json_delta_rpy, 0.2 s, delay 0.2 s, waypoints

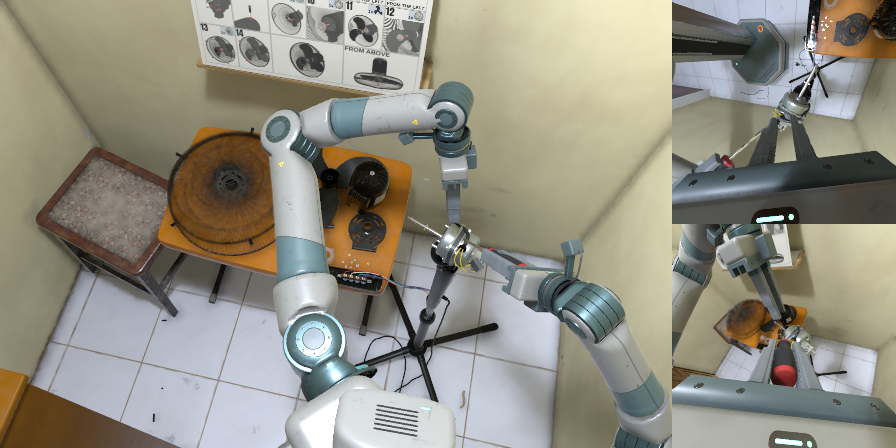R 455 215 1172, 3 74 -68, 82 -40 -40, 29. L 468 356 1118, -7 -35 -93, 52 78 -33, 24. Base. Camera -14 -29 2259, 21 39 -90, 85 -52 -3

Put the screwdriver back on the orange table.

{"right": {"position": {"x": -8.1, "y": -15.2, "z": 41.9}, "rotation": {"roll": -48.3, "pitch": -37.1, "yaw": 59.6}, "grip": 0.15}, "left": {"position": {"x": 38.8, "y": -82.9, "z": 93.3}, "rotation": {"roll": -10.8, "pitch": 36.5, "yaw": 36.7}}, "base": {"forward": 0.1, "left": 0.1, "turn_left": 0.0}}
